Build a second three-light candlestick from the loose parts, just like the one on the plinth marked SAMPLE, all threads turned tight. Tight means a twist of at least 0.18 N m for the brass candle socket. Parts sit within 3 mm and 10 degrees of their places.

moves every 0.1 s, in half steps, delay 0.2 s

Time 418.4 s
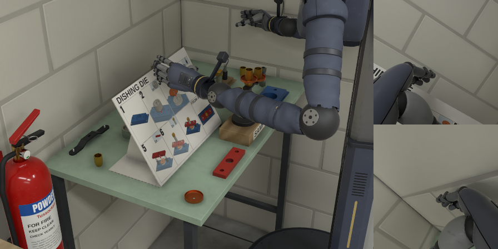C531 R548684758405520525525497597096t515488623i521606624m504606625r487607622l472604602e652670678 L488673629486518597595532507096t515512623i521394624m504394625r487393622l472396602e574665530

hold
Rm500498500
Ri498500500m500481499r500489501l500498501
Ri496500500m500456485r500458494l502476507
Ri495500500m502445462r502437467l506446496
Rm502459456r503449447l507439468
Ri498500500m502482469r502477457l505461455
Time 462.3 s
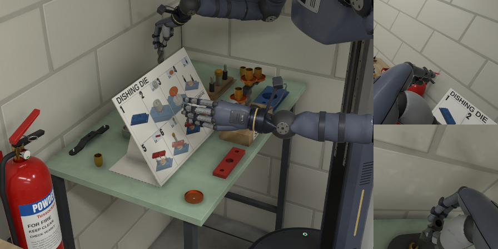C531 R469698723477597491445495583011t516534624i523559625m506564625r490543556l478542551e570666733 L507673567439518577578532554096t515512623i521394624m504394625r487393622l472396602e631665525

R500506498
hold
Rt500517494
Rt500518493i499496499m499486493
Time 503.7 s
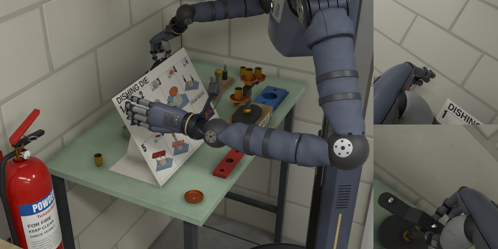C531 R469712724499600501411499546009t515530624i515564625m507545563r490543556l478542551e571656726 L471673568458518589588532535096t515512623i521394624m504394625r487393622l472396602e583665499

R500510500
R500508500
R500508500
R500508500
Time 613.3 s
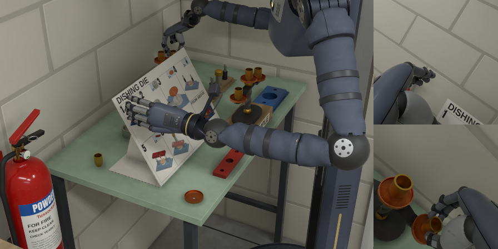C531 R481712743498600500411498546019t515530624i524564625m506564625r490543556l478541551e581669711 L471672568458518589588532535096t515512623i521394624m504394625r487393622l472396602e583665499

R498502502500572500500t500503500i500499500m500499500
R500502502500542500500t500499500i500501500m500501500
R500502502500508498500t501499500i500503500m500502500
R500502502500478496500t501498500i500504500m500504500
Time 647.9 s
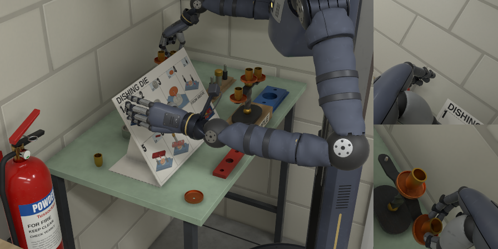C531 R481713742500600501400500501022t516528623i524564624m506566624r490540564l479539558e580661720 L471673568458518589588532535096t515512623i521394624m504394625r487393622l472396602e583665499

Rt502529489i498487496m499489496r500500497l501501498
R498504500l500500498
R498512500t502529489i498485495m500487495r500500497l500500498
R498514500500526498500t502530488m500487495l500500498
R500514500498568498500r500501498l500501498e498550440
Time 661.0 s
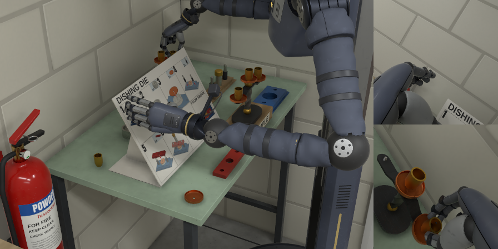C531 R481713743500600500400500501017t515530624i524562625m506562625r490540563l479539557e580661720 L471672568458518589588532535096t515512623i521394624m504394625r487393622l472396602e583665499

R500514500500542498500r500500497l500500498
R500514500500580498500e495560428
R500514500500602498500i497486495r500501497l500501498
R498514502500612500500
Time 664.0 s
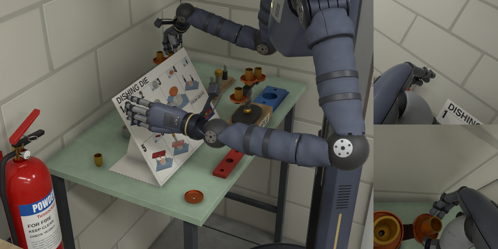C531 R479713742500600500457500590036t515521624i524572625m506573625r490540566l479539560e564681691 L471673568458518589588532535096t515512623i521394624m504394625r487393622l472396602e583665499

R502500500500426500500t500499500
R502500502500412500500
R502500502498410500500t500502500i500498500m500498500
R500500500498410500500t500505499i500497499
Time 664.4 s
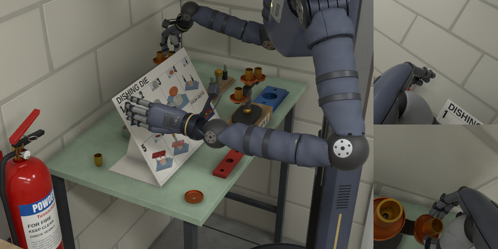C531 R479713742500600501429500571033t515523624i524571625m506571625r490540566l479539560e571677699 L471673568458518589588532535096t515512623i521394624m504394625r487393622l472396602e583665499

R498498500498412502500t500501500i500498500
R498498500498440502500t500505499i500497499m500497499
R500498500498476502500t501515497i499493499m500493498r500500497l501501498
Rt500501500i499500500m500499500r500500501l501500500
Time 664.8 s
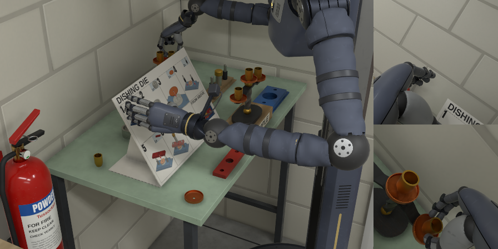C531 R479713742501600501401500512028t515526624i524568625m506569625r490540566l479539560e579664718 L471673568458518589588532535096t515512623i521394624m504394625r487393622l472396602e583665499

Rt501508499i499498500m500498500r500500499l500500499
R498498500500500500500t502517495i499493498m499494498r500500497l500500498
R498500500t503529489i499486496m499487495r500500497
R498506500t503528488r500500497l501501497
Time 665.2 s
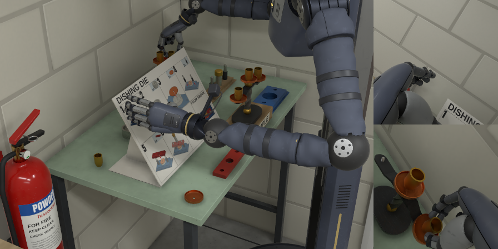C531 R479713742500600500400500501023t515528624i523566625m506566624r490540565l479539559e579662720 L471672568458518589588532535096t515512623i521394624m504394625r487393622l472396602e583665499

R498512500500502500500t504530488i498486496m500486495r500500497
R498514500500534500500l501501498
R498514498500574498500t504530488r500500497l500500498e497556434
R498514500500600498500t505531487l500500498e478576402
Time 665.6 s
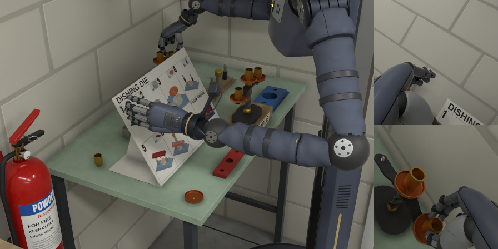C531 R479713742499600500400499502018t515530623i524563624m506563624r490540561l479540556e579662720 L472672568458518589588532535096t515512623i521394624m504394625r487393622l472396602e583665499

R498514502500610498500t509531488m499485494r500501497l500500498
R500512504500606498500t514530488m499484493l500501498
R500510502500592498500t515528490m499486494
R500508502502562498500t508514496i499495498m499493497
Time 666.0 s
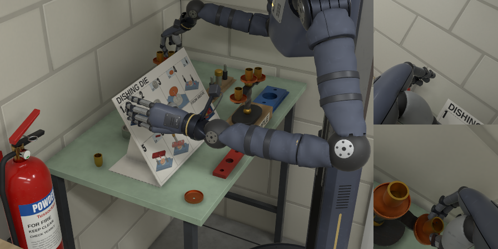C531 R479713742499600500421500561016t506531622i523562625m507564625r490540558l479540553e574675703 L471673568458518589588532535096t515512623i521394624m504394625r487393622l472396602e583665499

R502508502502530498500t501500500i500501500m499500500r500499501l500499501
Rt502498500i500503500m500501500
Rt501497500i500503500m500503500
Rt501496500i500504500m500504500
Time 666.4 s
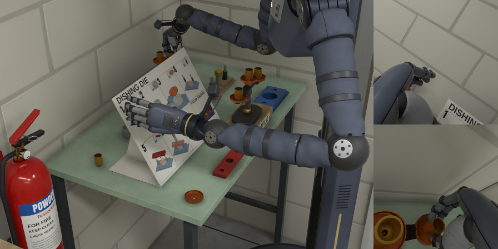C531 R479714742500600501456499590017t505531622i524562624m506565625r490541557l478541552e564680691 L471673568458518589588532535096t515512623i521394624m504394625r487393622l472396602e583665499

Rt503494501i500506500m500505500r500500502l501500502
Rt506495502i500505501r500500504l501499504
Rt507497502r500499504l500499503
R502496500t506499501r500500502
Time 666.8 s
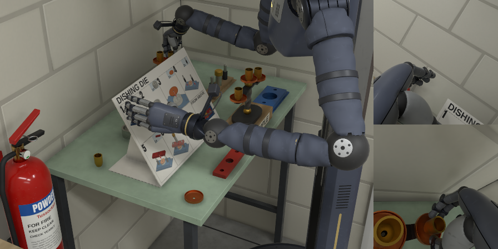C531 R479715742500600500457500590027t506526623i524567625m507569625r490540558l478540553e564681690 L471673568458518589588532535096t515512623i521394624m504394625r487393622l472396602e583665499

R500490500r500500502l500500502
R500490500r500500502
hold
Rr500500502l500500502
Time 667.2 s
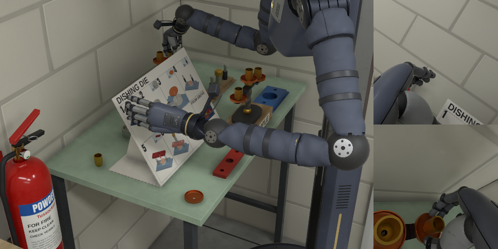C531 R479714742500600500457500590032t514523624i524570625m507571625r490540562l478539557e564681690 L471672568458518589588532535096t515512623i521394624m504394625r487393622l472396602e583665499

hold
R500500502t501499500i500501500
R500498502t501497500i500502500m500502500r500501501
R500496500
R500480498
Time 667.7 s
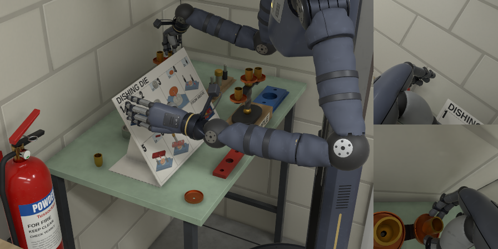C531 R479713742500600500457500590032t514523624i524571625m507571625r490540565l478539559e564680691 L471673568458518589588532535096t515512623i521394624m504394625r487393622l472396602e583665499

R499458494
R502446484
R505450471
R503468474
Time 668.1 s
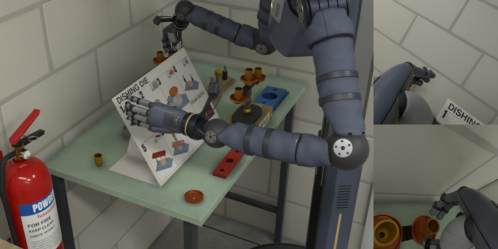C531 R479709742500600501457499590037t515520624i524572625m507573625r491540566l478539559e563680691 L471673568458518589588532535096t515512623i521394624m504394625r487393622l472396602e583665499

R501486488
hold
hold
hold
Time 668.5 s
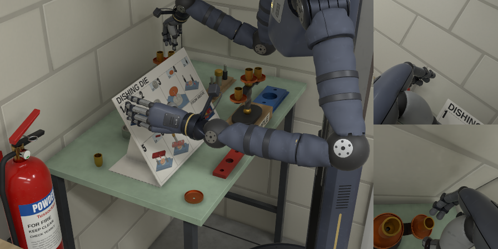C531 R480701737500600501457499590037t515520624i524572625m507573625r491540566l478539559e562681690 L471673568458518589588532535096t515512623i521394624m504394625r487393622l472396602e583665499

hold
Rt500499500i500503500m499499500
Rt500492502i498511502m499489494
Rt500480501i496520501m498476477
R500500500t500473499i495526499m500473458
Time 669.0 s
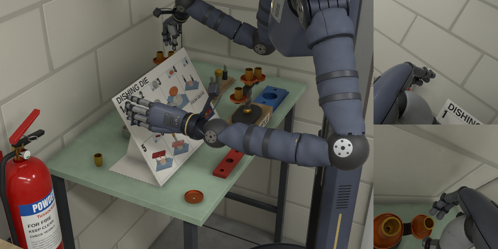C531 R479701737500600500457500590037t515520624i524573625m507573625r491540566l478539559e562680690 L471673568458518589588532535096t515512623i521394624m504394625r487393622l472396602e583665499

Rt500476497i494522497m502483461
Ri495513497m501494477
Rm500500490
Rm500500495
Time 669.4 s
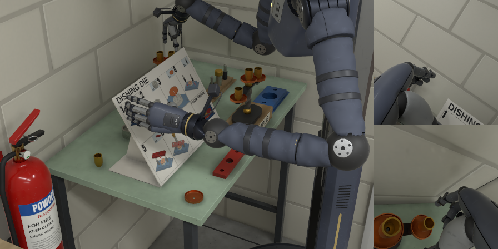C531 R479701737500600500457500590063t515494625i519601625m506544585r491540566l478539559e562680690 L471673568458518589588532535096t515512623i521394624m504394625r487393622l472396602e583665499

Rt500502501i499498501
R495490494500492500500m500500499
R488474483502482502500i500499500
R483458476504474502500t500504501i500499500
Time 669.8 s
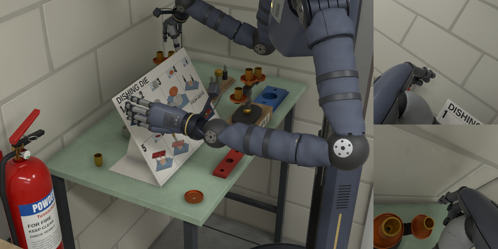C531 R479701737500600500457500590071t515488623i515605624m506543575r491540566l478539559e562680690 L471673568458518589588532535096t515512623i521394624m504394625r487393622l472396602e583665499

R479448468504468502500t500501500
R476442462504464502500
R474440458506462503500t500499500i500503499e493486531
R473442452506462503500
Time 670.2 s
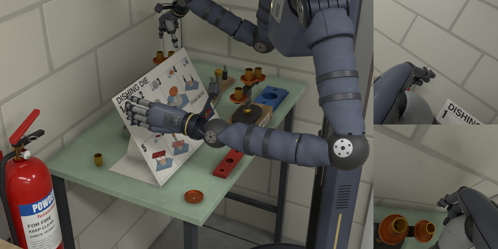C531 R476693732499600503442497581063t515493624i515599626m506543574r491540566l478539559e562679693 L471673568458518589588532535096t515512623i521394624m504394625r487393622l472396602e583665499

R475442448504462502500t500501500
R474442442504462502500
R475444434504462502500t500501500
R474444424504464504500i500503499
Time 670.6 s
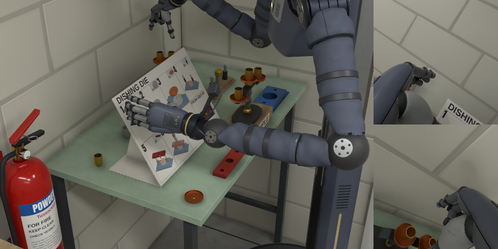C531 R470680722496600507421493561064t515492624i515598626m506543575r491540566l478539559e559677699 L471673568458518589588532535096t515512623i521394624m504394625r487393622l472396602e583665499

R475446416506464503500t500501500
R479452410506464501500t500504501i500501500
R480458403504468502500t500509502i500496501m500500498r499500498l501500498
R484464399502472502500t500503501i500502500m500500499r499500500l501500500
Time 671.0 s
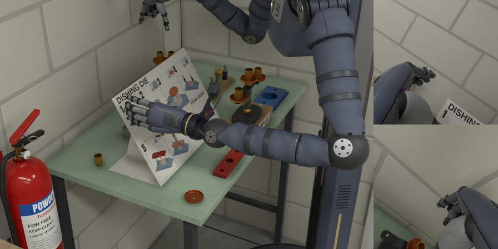C531 R465668706492599510408489537062t515493624i515598626m506543575r491540566l478539559e552674702 L471673568458518589588532535096t515512623i521394624m504394625r487393622l472396602e583665499

R490472397502474502500t500506501i500496501m500500499r500500499l500500499
R495480394504476500500t500497499i500503499m500500501r500500501l500500501
R499486394504478500500t500506501i500495501m500500499r500500499l500500499
R503492393502480502500t500496499i500503499m500500501r500500501l500500501
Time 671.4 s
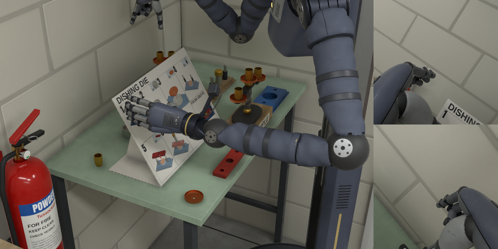C531 R461661685488599511402487515056t515499626i515596627m506543573r490540565l479539559e542673699 L471673568458518589588532535096t515512623i521394624m504394625r487393622l472396602e583665499

R509498393502480502500t500504500i500499500m500500499r500500499l501500500
R517506394502480502500t500512501i500491501m500500497r500501498l500501498
R524510395502480500500t500499500i500505499m500500501r500500501l500500501
R530514398502480500500t500505500i499500500m500500499r500500499l500500499
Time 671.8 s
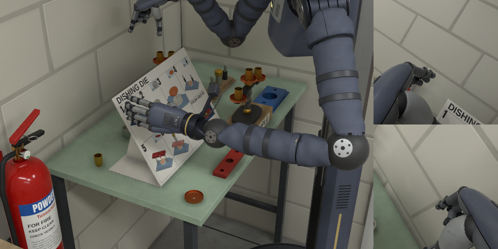C531 R462659662486598512401486499053t515500625i515592627m506543574r490540565l479539559e534673690 L471673568458518589588532535096t515512623i521394624m504394625r487393622l472396602e583665499

R538520402502476502500t500491498i500513497m500500503r500500502l501500502
R547526407502470502500i500506498r500500501
R554528414504466502500i500506498l500500501
R559532424504464500500i500504498
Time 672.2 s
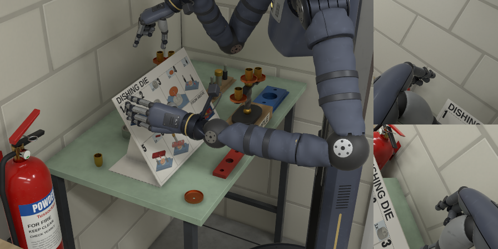C531 R468662639483598512402485483047t515505626i515591628m506543573r490540565l479539558e533676681 L471673568458518589588532535096t515512623i521394624m504394625r487393622l472396602e583665499

R557536432504464500500t500500499i500504498
R554538440504462502500t500501500i500504498
R549540447504462502500t500505501i500504499m500500499
R545542451504462502500t500515501i500494501m500500497r500500498l501500498
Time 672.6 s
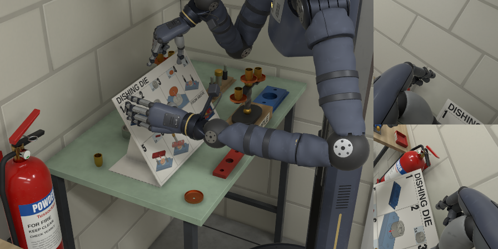C531 R480669622480597511410486458055t515498624i515593627m506543575r490540566l478539560e539679679 L471673568458518589588532535096t515512623i521394624m504394625r487393622l472396602e583665499

R543546451504462500500t500499500i500504498m500501500r500500501l501500500
R539550452504462500500t500496499i500506498m500500501r500500501
R535550452504462502500r500500501l500500501
R531554453504462502500i500506498
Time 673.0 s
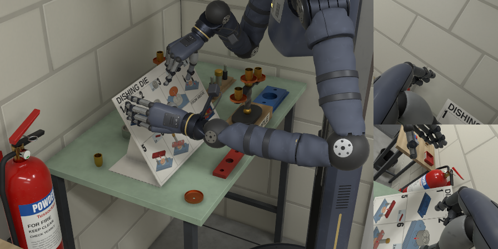C531 R490678611476597509426487434044t515507625i515589628m506544573r490540565l479539559e545680683 L471673568458518589588532535096t515512623i521394624m504394625r487393622l472396602e583665499

R527556453504462502500i500505498
R523558451504462502500t500502500i500506498
R519560450504462502500t500512501i500499500m500500499r500500499l500500499
R517564448504464502500t500501500i500505498m499500500r499500500l501500500
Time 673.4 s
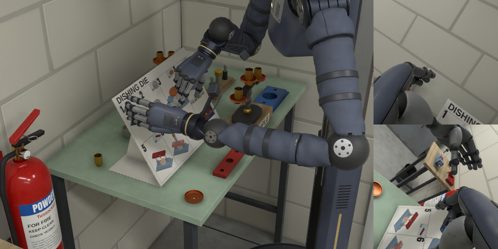C531 R497689600473596505448489416053t515500624i515593627m506543574r490540566l479539560e547679686 L471673568458518589588532535096t515512623i521394624m504394625r487393622l472396602e583665499

R513566446504464502500i500504498m499500500r499500500l500500501
R509568445504462502500t500498500i500503499m500500501r500500501l500500501
R504570443504462502500t501511500i500497500m501500498r500500498l500500499
R502572440504462502500t500499500i499506498m501500500r501500500l501500500
